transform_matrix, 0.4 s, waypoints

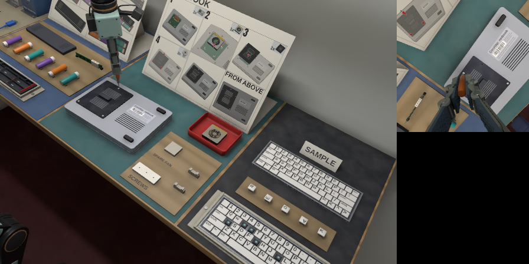R 575 42 114, 6 -4 -100, -60 -80 0, 11. Base. Camera 21 -596 739, 59 35 -73, 59 -80 9
matrix: 0.800 -0.597 0.055 0.575 -0.596 -0.802 -0.039 0.042 0.068 -0.002 -0.998 0.114; gripper: 0.011
base: 0.000 0.000 0.000

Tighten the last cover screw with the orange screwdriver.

matrix: 0.969 0.239 0.056 0.574 0.238 -0.971 0.027 0.041 0.061 -0.013 -0.998 0.113; gripper: 0.006
